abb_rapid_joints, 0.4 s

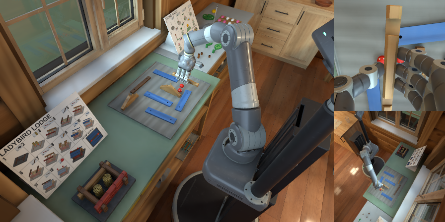R joints 46 39 9 88 -24 62 -139, 530 -400 112, 1 -1 -100, 5 100 -1, 14, tips 0 -19 175, 30 19 178, 0 18 178, -30 18 178. Torso joints 729. Base. Camera 104 614 1025, 31 -58 -75, -85 -52 4
MoveAbsJ [46.5,39.1,8.8,87.9,-23.9,61.6,-139.1], vmax, fine, tool0;
g_MoveTo 14.1;
Set_thumb [0.0,-19.0,175.3];
Set_index [30.3,18.8,177.6];
Set_middle [0.0,18.4,178.1];
Set_ring [-30.3,18.2,177.7];
Set_torso [728.9];
Set_base [0.0,0.0,0.0];

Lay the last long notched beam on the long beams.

MoveAbsJ [35.7,28.7,7.7,101.9,-20.1,57.4,-114.0], vmax, fine, tool0;
g_MoveTo 0.2;
Set_thumb [0.0,0.9,167.1];
Set_index [30.3,8.8,174.6];
Set_middle [0.0,6.4,174.0];
Set_ring [-30.3,8.2,173.8];
